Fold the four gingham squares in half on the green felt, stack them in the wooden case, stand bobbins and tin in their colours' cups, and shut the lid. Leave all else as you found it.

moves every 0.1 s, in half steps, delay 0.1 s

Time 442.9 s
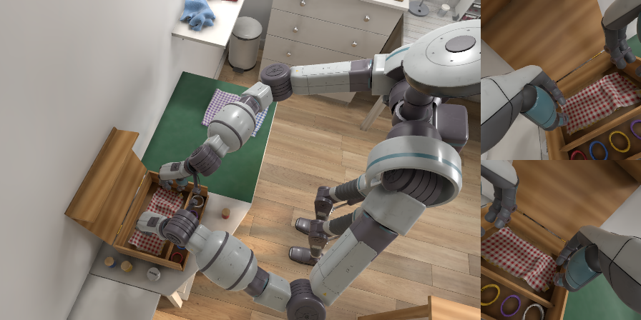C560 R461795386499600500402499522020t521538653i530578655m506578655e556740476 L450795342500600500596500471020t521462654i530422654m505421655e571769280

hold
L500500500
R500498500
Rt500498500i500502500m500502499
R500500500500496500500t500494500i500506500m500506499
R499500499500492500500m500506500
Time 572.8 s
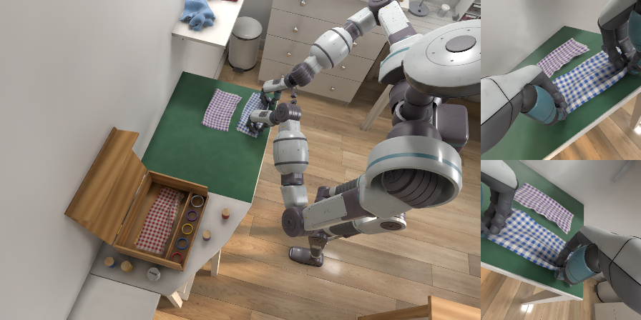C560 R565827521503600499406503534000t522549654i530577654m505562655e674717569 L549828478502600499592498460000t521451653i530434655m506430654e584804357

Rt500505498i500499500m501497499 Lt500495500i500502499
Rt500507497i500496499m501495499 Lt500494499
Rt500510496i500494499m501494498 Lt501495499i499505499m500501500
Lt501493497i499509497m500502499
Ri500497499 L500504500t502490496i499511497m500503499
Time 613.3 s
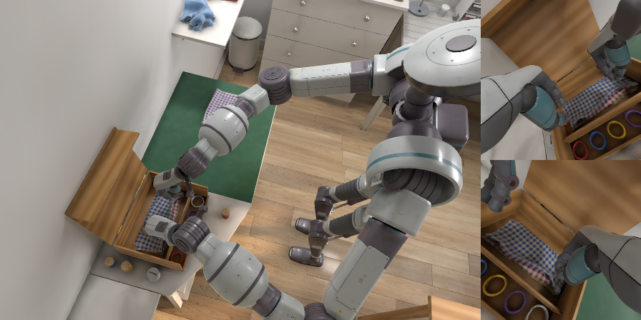C560 R458809382512599500401512505000t521552653i530565655m506564654e554739468 L456791337495600502594505467018t521461653i529422655m506423654e576751261

R503530497t500502500i500498499m500501500 L501492493500502500500
R503522497 L501496496500502500500
hold
hold
R500500500
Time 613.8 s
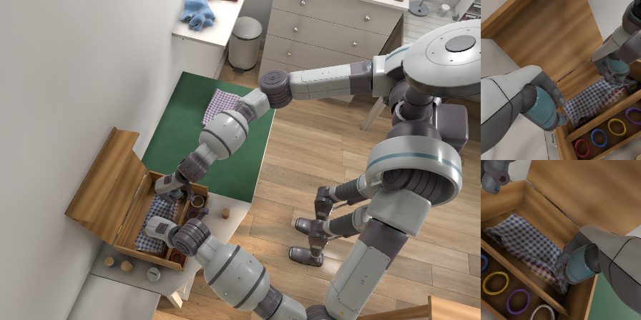C560 R458814382511599500401511505000t521551653i530566655m506565654e555741467 L456790336495600502594506465018t521461653i529422655m506423654e577750260

Rm500499500
hold
R504504499
R507506496t501503499i499497499
R510508496
R508508494499500499500
R507510496
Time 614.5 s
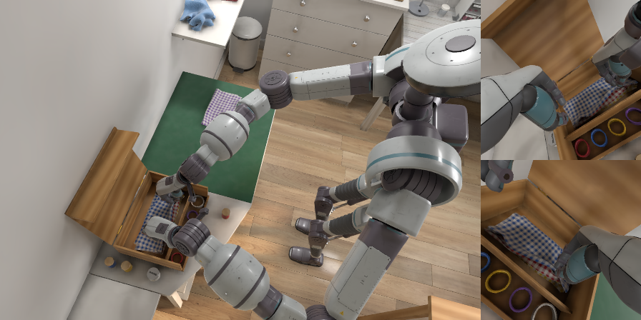C560 R460815381511599500401511505000t521551653i529566655m506564654e555743468 L456790336495600502594506466018t521461653i529422655m506423654e577750260

R507510496i500496499
R506508497t501507498i500494498m500499499
R507510498t501509497i500493497m500498499
R504510499
R504512499
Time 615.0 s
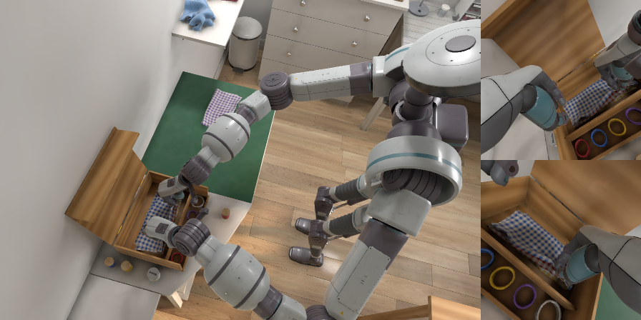C560 R461818380512599499401512505000t521552653i530566654m506563653e556744467 L456790336495600502594506466018t521461653i529422655m506423654e577750260

R501510499
R503512500
R503512500
R503512500
R501512499
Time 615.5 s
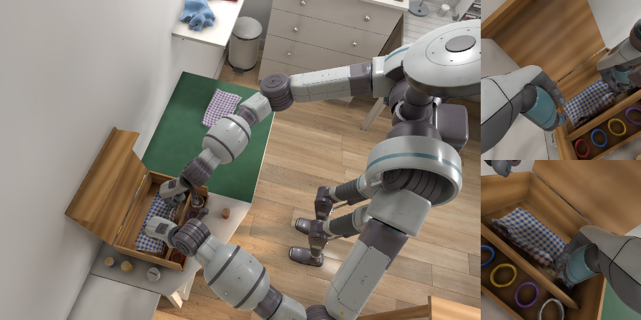C560 R462821380512599499401512505000t521553653i530566654m506563653e557746467 L456790336495600502594506466018t521461653i529422655m506423654e577750260

R501512499
R501512499
R500508500
hold
hold
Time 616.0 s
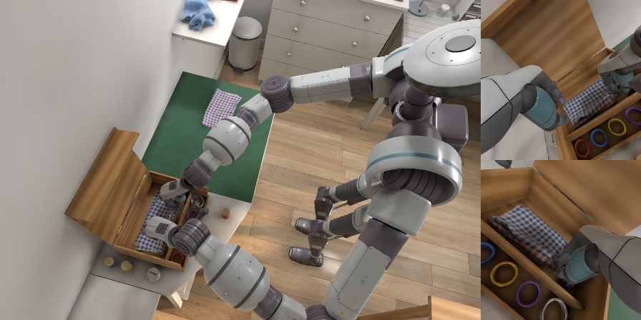C560 R462823380512599499401512505000t521553653i530566654m506563653e557747466 L456790336495600502594506466018t521461653i529422655m506423654e577750260

hold
R500494500t501506498i500495499m500501500
R500488500t501498500i500502500m500506501
R500476500t501488500i500509500m500508500 L500502503
R500468500t500486501i500509500m500513501e492480509 L499504504500498500500
R501458501i500510500 L499504507
R503454503501502501500 L499504507500498500500
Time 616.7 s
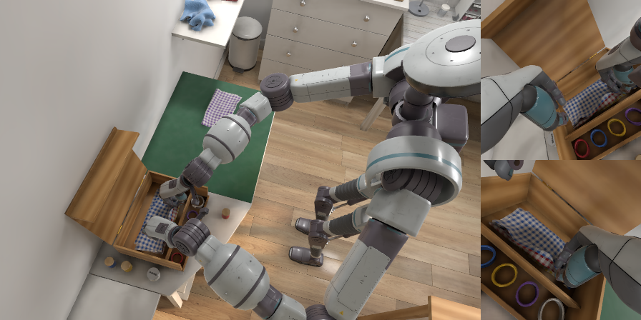C560 R462818380512599499401512505012t521542653i530574655m506574654e556744468 L456791336495600502594505466018t521461653i529422655m506423654e576751261

R506452503501506504500 L499506510500498500500
R507454504502508507500m500501500 L499506510
R507454507502510507500 L499506510500498500500
R509454508503510508500e496482521 L499506507
R509456508502508510500e496480521 L499506507500498500500
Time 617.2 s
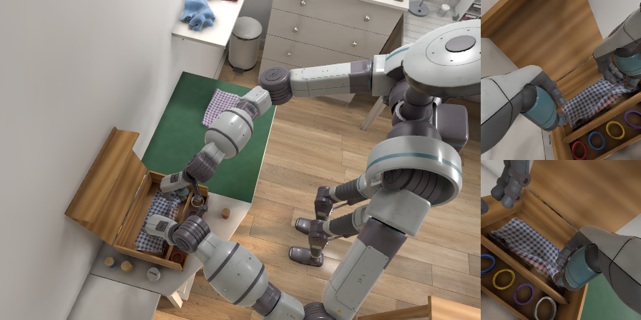C560 R463806381507600499401507511019t521538654i530578654m506578655e555740473 L456792338495600502594505468018t521461653i529422655m506423654e575753263

R510460513502508510500 L499506507499496499500
R512464514502510507500 L497504509
R513470512502508507500 L500506508
R509476511502506507500 L499506507500498500500
R507482510503506506500 L500504506
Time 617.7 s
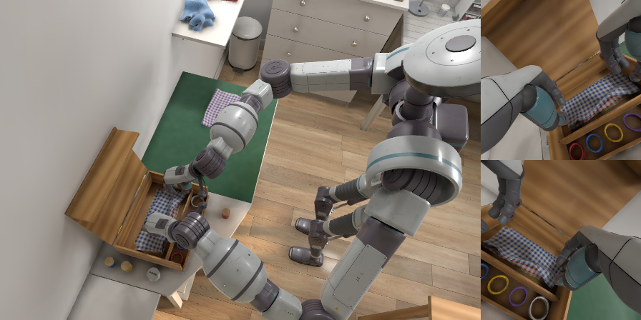C560 R466797384498600500402498519020t521538654i530578654m506578655e555738478 L455794340496600501595505470018t521461653i529422655m506423654e574755264

R506488508501504504500
R504492504
R503496503500502500500 L500500500
L499500501
hold
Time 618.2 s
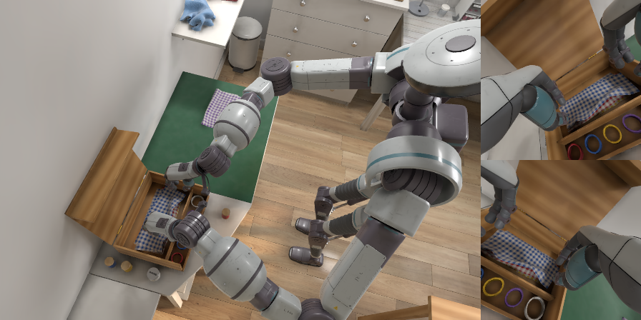C560 R467794386495600501402495522020t521538654i530578654m506578655e556737480 L455794341495600501595505470018t521461653i529422655m506423654e574755265

hold
hold
R502498507t500497500i500503500m500503500 L503498506t500503500i500497500m500497500
R503498514t500495500i500504500m500504500 L504498513t500505500i500495500m500495500
R508496527e506494528 L509496525
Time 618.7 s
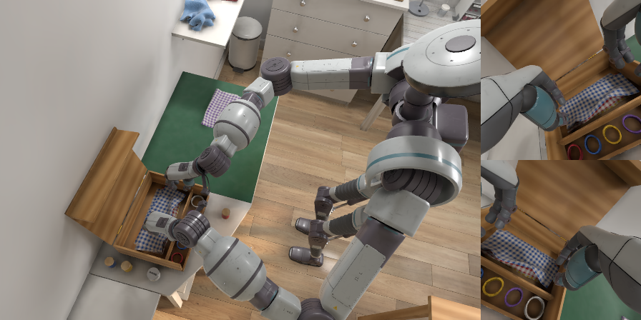C560 R467794387496600501402495522024t521536654i530580654m506580655e556737481 L456794342495600501595505470023t521464653i530420654m506420654e574756265

R511494535500498500500e508492538 L511494535500502500500
R515490548e514492552 L515490548
R519490555500498500500e520496558 L518490559500502500500
R521490565500498500500e524496565 L520490566500502500500
R521492567e527496567 L521492567500502500500
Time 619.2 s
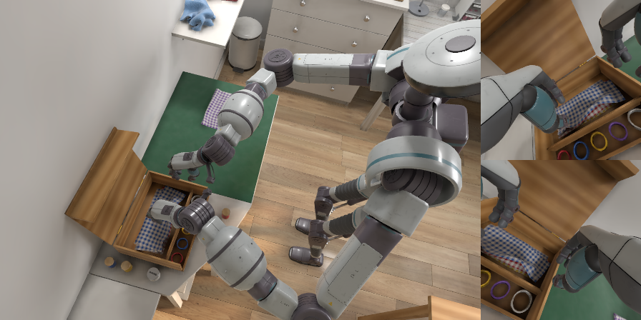C560 R471791399495600501402495520028t521533654i530582654m506582655e560736494 L459792354495600502595505469028t521466653i530418655m506418654e571759270

R523494569500498500500e528496566 L523492569500504500500
R521494567500498500500e531494566 L523494569
R521496567500498500500e532494564 L523494569500502500500
R523500566e535496562 L523498569500502500500
R524502567e537498560 L521500570
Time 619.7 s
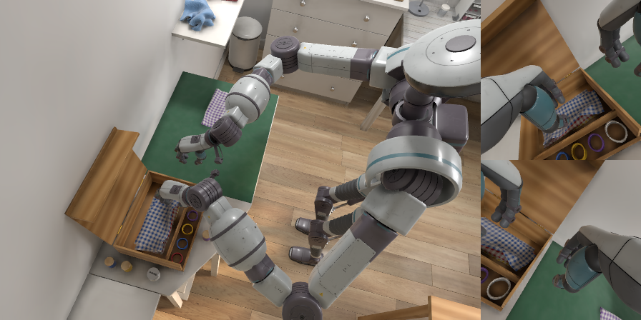C560 R477791416494600501402494518028t521533654i530582654m506582655e568735510 L465791372495600502594505467028t521466653i530418655m506418654e567765279

R523500569500500500500e538496559 L520500569501502501500
R523504569e539498557 L523504569
R523504569501502501500e541496556 L524504570
R523502569e542494554 L523502572500502503500
R523504569e545496554 L521502570
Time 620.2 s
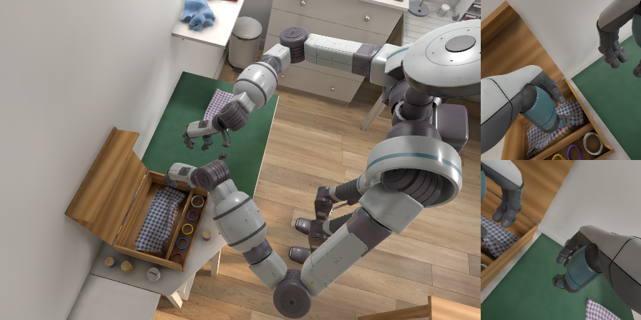C560 R482791433493600502402493519028t521533654i530582654m506582655e578734525 L470791390494600502594507466028t521466653i530418655m506418654e563771290

R523504569499500501500e546496553 L521504570
R524506567e546494550 L521506570
R523506569501502501500e546494547 L523508569
R523506566e548494543 L523506569500502503500
R523506566e549494544 L523506569
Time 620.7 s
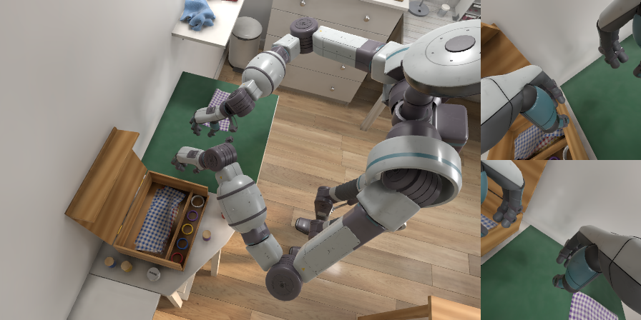C560 R488793451492600502402492520028t521533654i530582654m506582655e590733537 L475792408493600502593507465028t521466653i530418655m506418654e559777303

R523508566499500501500e550492543 L520506569
R521514567e552494541 L520512569501500501500
R518512568500502503500e550494537 L518510570
R518514568e550494534 L520514569501502501500
R520518569e550496534 L518518568
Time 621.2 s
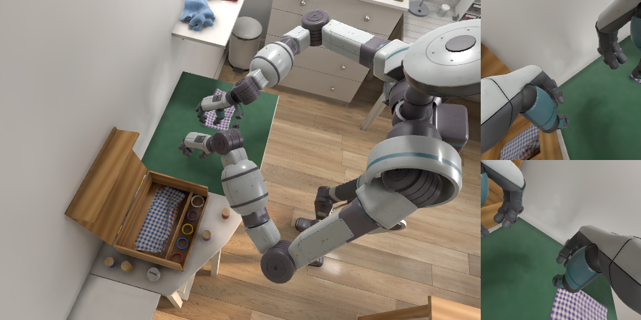C560 R493796468491600502403491521028t521533654i530582654m506582655e602731548 L480795426492600503593509464028t521466653i530418655m506418654e558782317

R517518569e550494532 L517518569
R515522568e550494529 L517522572501500501500
R515522568501500501500e547494526 L516520570
R515524568500502503500e547494526 L514522569500502503500
R517526566 L515526568
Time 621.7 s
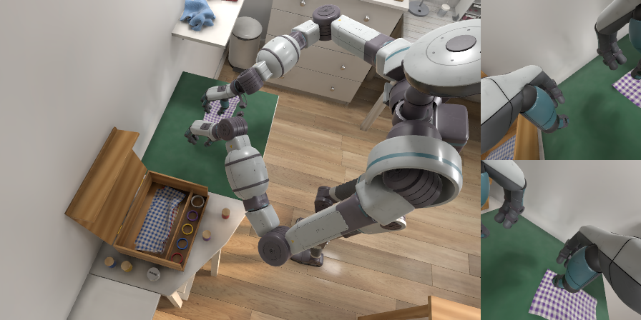C560 R497801485490599502403490521028t521533654i530582654m506582655e615730555 L484801443491600503593510464028t521466653i530418655m506418654e557786331

R513520568 L513522570
R514522569501500501500 L514524569501500501500
R514524569 L513524568
R513524568e540492516 L513524568500500503500
R511522566500502503500e536488515 L511522569
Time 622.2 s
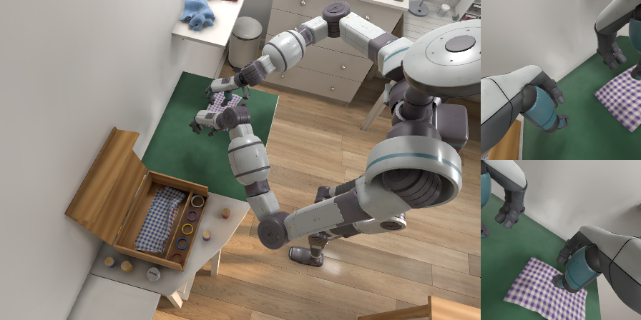C560 R500807503489599502403489521028t521533654i530582654m506582655e626729560 L487806461490599504592511463028t521466653i530418655m506418654e558788346

R511520566 L511522569503502503500
R510522568 L510522568e502502549
R507520568500500503500 L507522568501500504500e502500552
R507522568 L506518569e501498557
R506522566500500503500 L504520568e505498555
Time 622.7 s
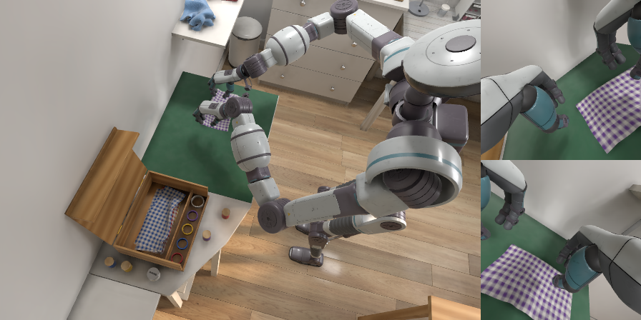C560 R502812520487599503403487522028t521533654i530582654m506582655e634727563 L489812478487599504592513463028t521466653i530418655m506418654e559788360

R504520562 L504518562501500501500e505496552
R501514551501500501500 L501516554503500503500
R499512541501500501500 L501512542
R499508530 L501510528
R499504521 L499506518
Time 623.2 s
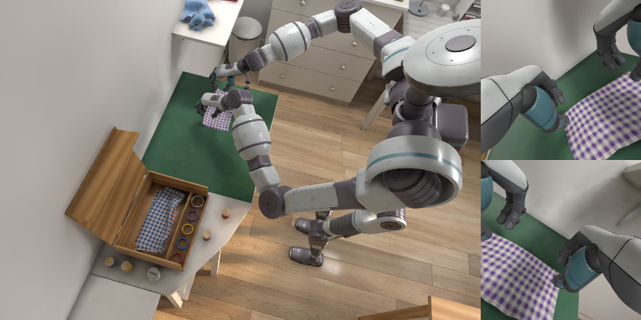C560 R502816532486599503403486522028t521533654i530582654m506582655e637726564 L490816491486599505592515463028t521466653i530418655m506418654e560787371

R499502510501500501500 L499502510
R500502503
hold
hold
R499500499t501498500i500502500m500503500 L499502499t500503500i500497500m500497500
R496502499499500499500t501496500i500504500m500504500 L496502501499500499500t500504500i500496500m500496500
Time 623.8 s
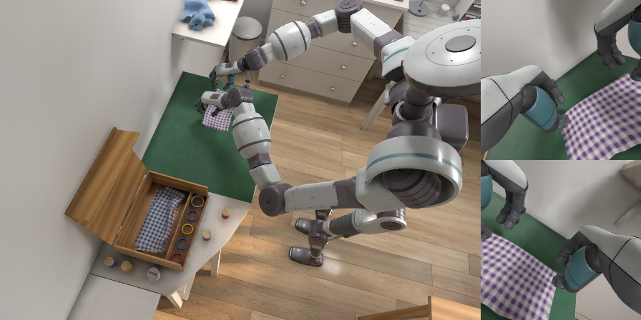C560 R502816533485599503404485522028t521533654i530582654m506582655e638726564 L489816492486599506592515463028t521466653i530417655m506418654e560787372

R493504499499498496500 L493504502499500496500
R490506499498498493500 L490506502497500494500
R489508500498498493500 L489512500497500492500
R487512499498498490500 L487514502496500490500
R490518499498498490500 L486516503496500490500
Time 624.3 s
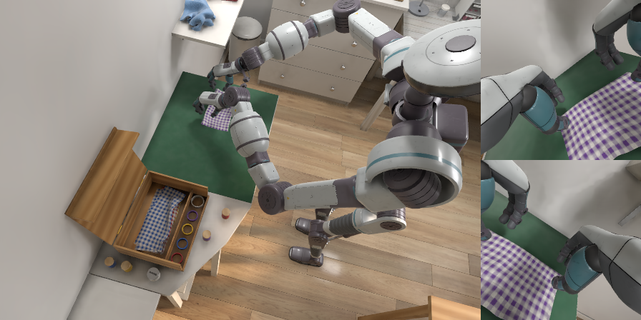C560 R500818533490599502403490520036t522530654i530586654m506586655e633726563 L487818493491600504592510463036t521470653i530414655m506414654e559786375

R489518497498498490500 L487518504496500490500
R490520502497498492500 L489520503497500492500
R490520499498498493500 L492522503498500493500
R494522500e483500495 L494524500
R497522500 L497526500
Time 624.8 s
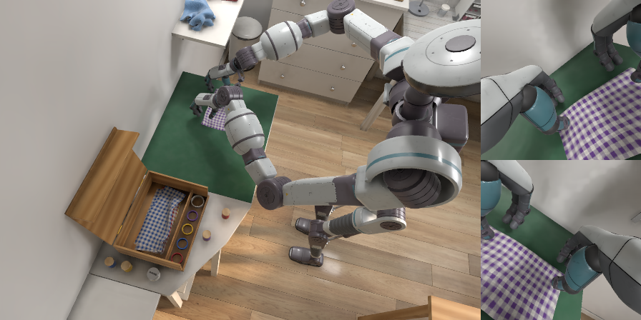C560 R498823533498600500402498519036t522530654i530586654m506586655e628726561 L485823493499600501593502463036t521470653i530414655m506414654e558784378

R496516501 L497520500
R499514499 L499514501
hold
hold
hold
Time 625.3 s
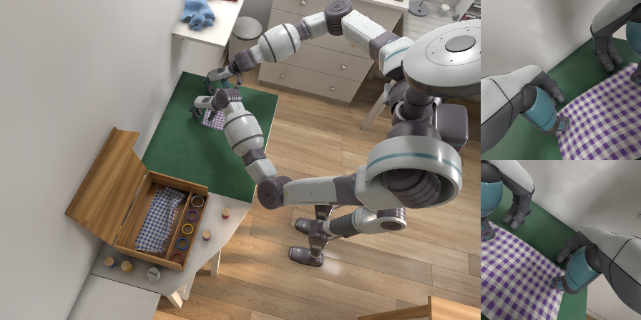C560 R498826533498600501402498519036t522530654i530586654m506586655e627727561 L485827493499600501593502463036t521470653i530414655m506414654e558784379

hold
R500502500 L500504500
R500504500 L500506500
R500506500 L500506500
R500506500 L500504500
R500506500 L500506500
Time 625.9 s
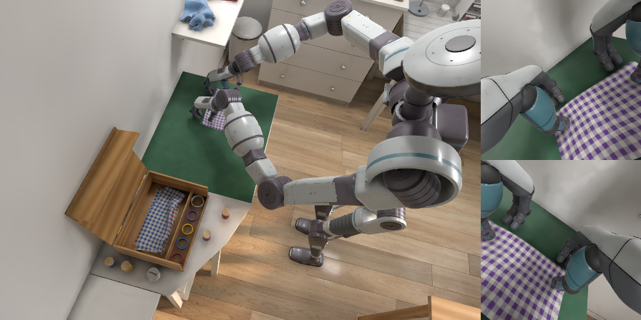C560 R498827533498600501402498519036t522529654i530586654m506586655e626728560 L485828493499600501593502463036t521470653i530414655m506414654e559785379

L500508500
hold
R499506501t500500499 Lt501501500
hold
hold
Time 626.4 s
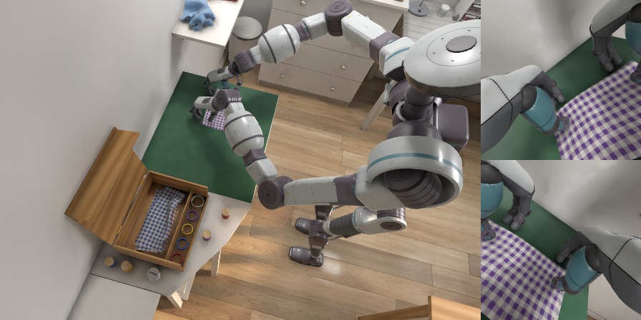C560 R498827533498600501402498519036t521529653i530586654m506586655e626728560 L485828493499600501593501463035t521470653i530414655m506414654e559785379

hold
Lt502501501
Rt500501501i500499500m500498500 Lt501500501i500502500m500502500
Rt500504501i500496500m500494500 Lt501497501i500505500m500505500
Lt501496500
R500506503t500506500i500496500m500494500 Lt501495500i500505500m500505500
Rt501507500i500495500m500494500 L497506500t501494500i500505500m500505500
Rm500494499 Li500505500m500505500
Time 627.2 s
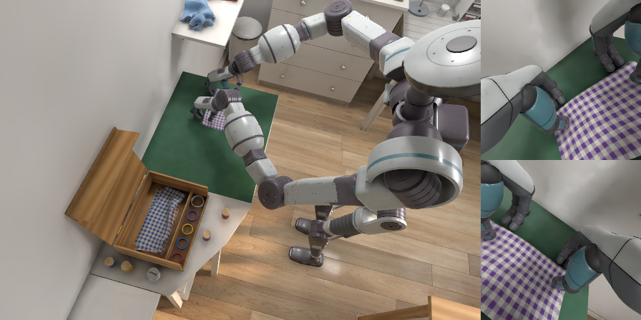C560 R498827533498600500402498519029t521531654i530581654m506579655e626728560 L485828493499600501593501463028t521468654i530419655m506419655e559785379

R497504503t500502499i500495500m500494500 Lt501493500i500505500m500505500
Ri500495500m500495500 Lt500492499i500505500m500505500
Ri500495500m500495500 Lt500492499i500505500m500505500
Ri500495500m500494500 Lt500491499i500505500m500505500
Ri500495500m500495500 Li500505500m500505500
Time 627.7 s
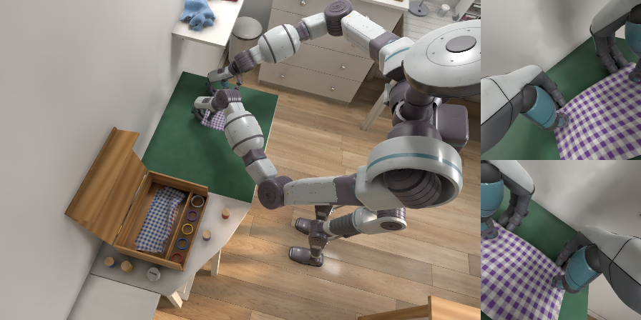C560 R498827533498600500402498519020t521532653i530574655m506571655e626728560 L485828493499600501593501463015t521462654i529427655m506427655e559785379

R500504503i500495500m500495500 Lt500493500i500506500m500505500
R499506501i500495500m500494500 Lt500493500i500506500m500506500
Ri500495500m500494500 Lt500492499i500507499m500506499
Ri500494500 Lt500495499i500508499m500506500
Ri500494499 Lt501494498i500505499m500501499
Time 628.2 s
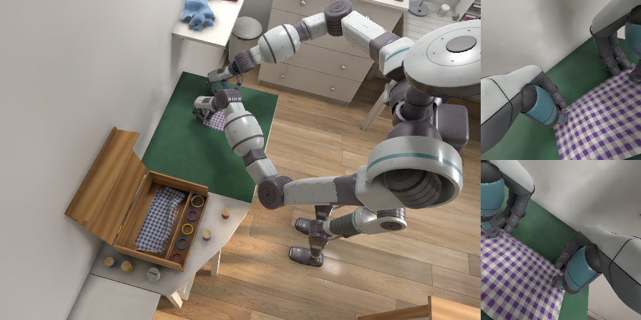C560 R497827533498600501402498519013t521532653i530567655m505563655e626728560 L485828493499600501593501463001t521457654i530435655m506435655e559785379

R501506501t500503500 Lt501491498i500503499m500501499
Rt501508499m501497498 Lt501487497i500505498m500503498
Rt501511498i499497498m501495498 Lt501484496i500505498
Rt501513498i499495498
Rm500497499 Lm500503499
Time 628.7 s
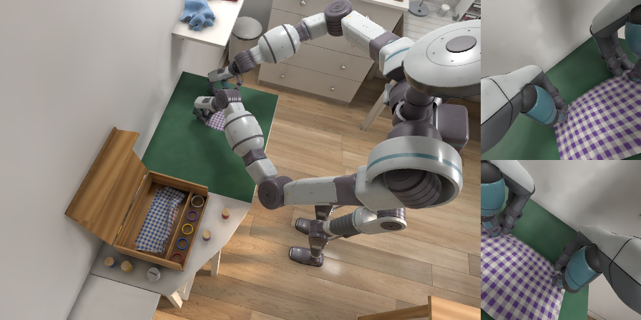C560 R498827533498600501402497519002t522538652i530562654m506559654e626728560 L485828493499600501593502463000t521456654i530438654m506437654e559785379

L499506499
Rt500504499i500496499
Ri500496499 Li499506498
Lm500503499
Ri500496499
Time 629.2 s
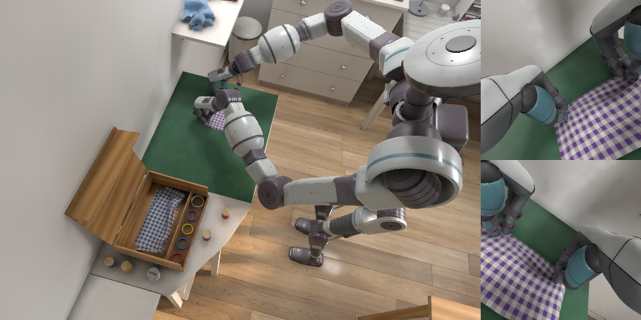C560 R498827533497600500402497519000t522545651i529559653m506558653e626728560 L485828493499600501593502463000t521456654i530438655m506438654e559785379

Lt502485496
R501506501t500503499 Li500507497
Rt500504499i500496498 Lt502485496
hold
hold
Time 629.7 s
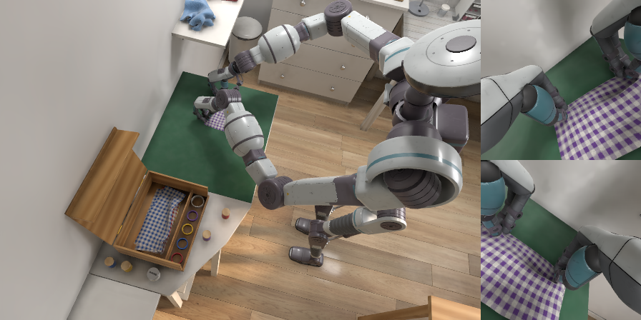C560 R498827533497600501402497519000t522545651i530559654m506558653e626728560 L485828493499600501593502463000t521456654i530438655m505439654e559785379

hold
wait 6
R497506503
R494506503
R493504504499500499500
R493504504
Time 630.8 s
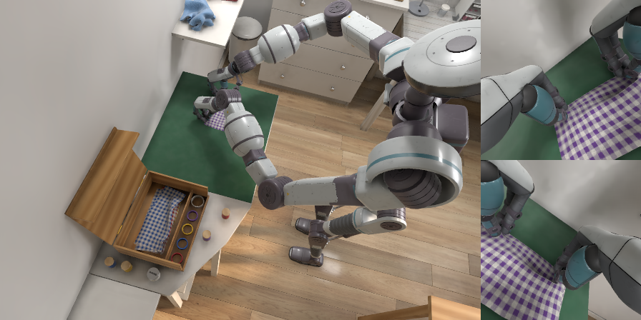C560 R497828533498600500402498519000t522545652i530559653m506557653e626728560 L485828493499600501593502463000t521456654i530438655m505439654e559785379

R490504504500500497500
R490504504 Lt501484495
R489504503
R492502503
R490502504499498499500
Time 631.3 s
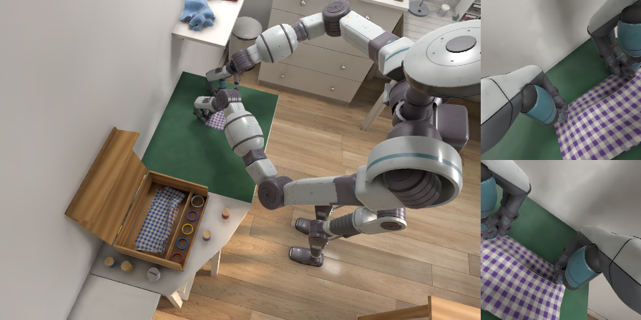C560 R495828534499600500402499519000t522544652i530559653m506557653e624728559 L485828493499600501593502463000t521456654i530438655m505439654e559785379

R490504504
R492504503
R496504501
hold
hold
R500494500501500501500
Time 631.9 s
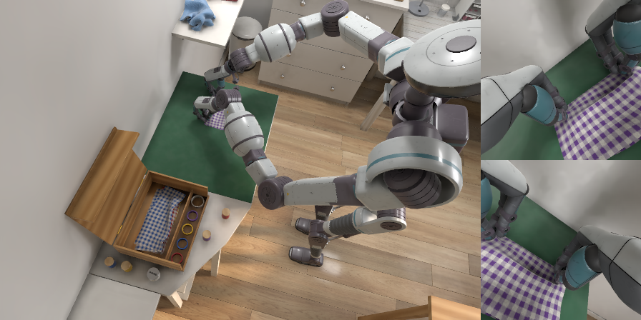C560 R494828534500600499402500518000t522544652i530559653m506557653e622728559 L485828493499600501593502463000t521456654i530438655m505439654e559785379

R500484500503502503500
R500478500501502504500
R500478500501500504500
R500486500
hold
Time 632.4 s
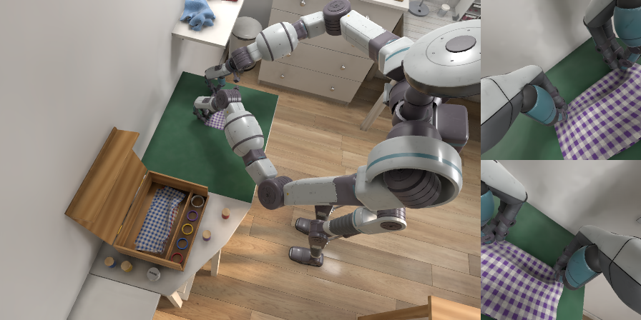C560 R494823534497600501402497519000t521545652i530559653m506557653e625727560 L485828493499600501593502463000t521456654i530438655m505439654e559785379

hold
Ri500499499m500504500
L500500500
hold
Ri499498499
hold
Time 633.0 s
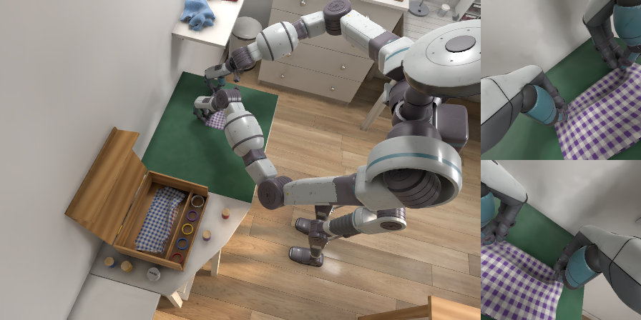C560 R494823534497600501402497519000t521546651i530560653m506561653e625727560 L485828493499600501593502463000t521456654i530438655m505439654e559785379

L500502500
hold
Rt501500500i500502500m500504501
Rt500491501i501514502m500514502
R503500500t500483502i501525502m500523502
R504498499t500483502i500519501m500518500
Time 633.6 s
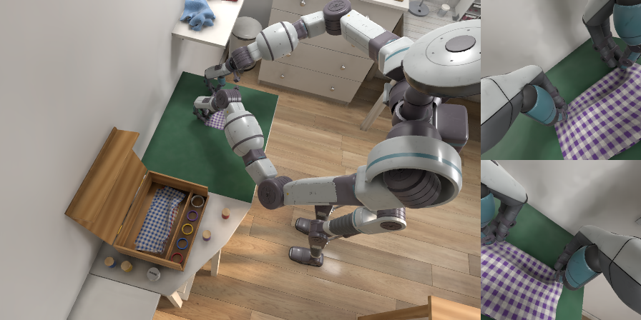C560 R494823534497600501402497519014t521538652i530573655m506574655e625727560 L485828493498600501593502463000t521456654i530438655m505439654e559785379

R507498498t500489501i500516500m500514500
R507500498
R507500498m500505500
R506498497m500502500
R506498497
